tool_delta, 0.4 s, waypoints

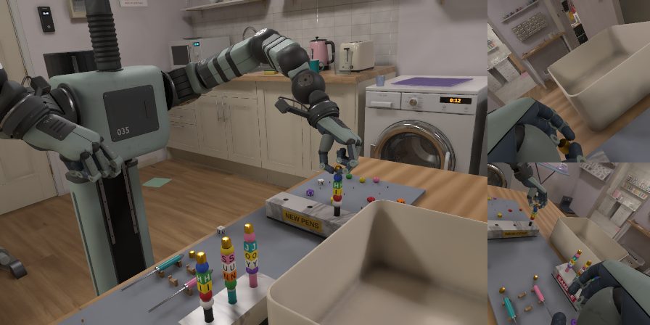R -234 188 533, 11 94 33, 95 0 -31, 16, tips 14 19 90, 14 59 92, 5 36 63, -8 34 55. L 157 268 668, -18 93 -30, -73 8 68, 1, tips 15 -27 90, 16 -46 91, 6 -37 56, -8 -35 50. Base. Camera 410, -3 32 95, 100 8 0

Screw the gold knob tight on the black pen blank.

R500500500t500501501m500500500r500500499 L500500500501501500513t499507501i499488500m500500504r500501504 B500500500
